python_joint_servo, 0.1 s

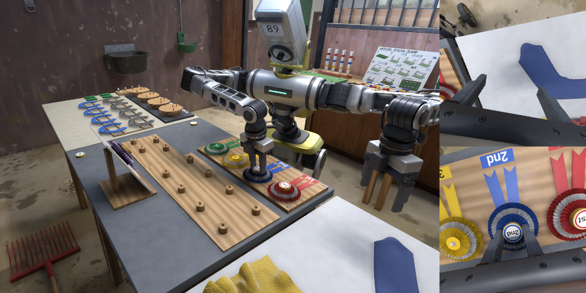R joints 101 5 -101 91 -70 78 -80, 359 65 51, -14 5 -99, 29 96 1, 35. L joints 120 75 -109 95 -82 99 -21, 410 429 132, 1 0 -100, 65 76 1, 95. Torso joints 313. Base. Camera 1080 433 537, -72 -53 -45, -59 81 0
right.servo_j([1.771, 0.080, -1.759, 1.595, -1.227, 1.360, -1.398])
right.gripper.move(0.035)
left.servo_j([2.096, 1.306, -1.903, 1.656, -1.427, 1.731, -0.366])
left.gripper.move(0.095)
torso.move(0.313)
base.move(0.000, 0.000, 0.000)

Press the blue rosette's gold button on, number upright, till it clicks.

right.servo_j([1.744, 0.072, -1.785, 1.587, -1.250, 1.340, -1.402])
right.gripper.move(0.001)
left.servo_j([2.094, 1.299, -1.903, 1.644, -1.425, 1.731, -0.371])
torso.move(0.311)
